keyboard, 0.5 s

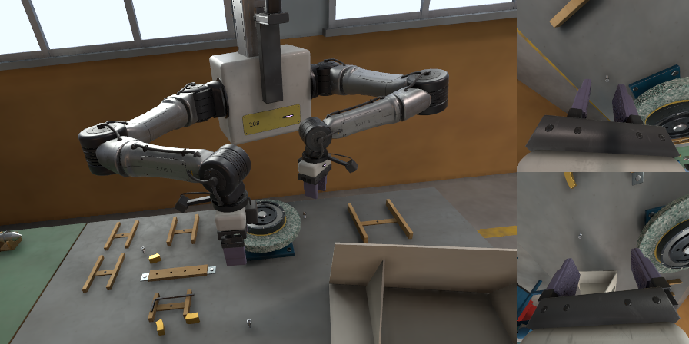R -84 454 511, 0 100 0, 0 0 100, 83. L 118 523 792, 1 100 0, -62 0 -78, 37. Base. Camera 627, -4 49 87, 100 9 0

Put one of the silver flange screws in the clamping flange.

R> a8 r4 s35 e7 L> a33 f41 w14 e23 x16
